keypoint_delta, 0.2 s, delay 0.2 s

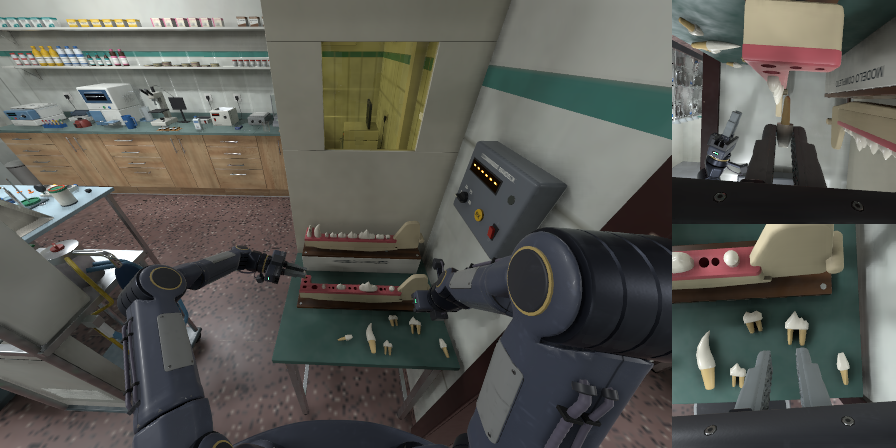R 263 615 369, 0 94 34, 100 0 0, 21. L -120 639 526, 96 28 -6, 6 -2 100, 13. Base. Camera 789, 0 62 78, 100 0 0

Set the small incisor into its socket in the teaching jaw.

R500500500 L497517522501492499503491508
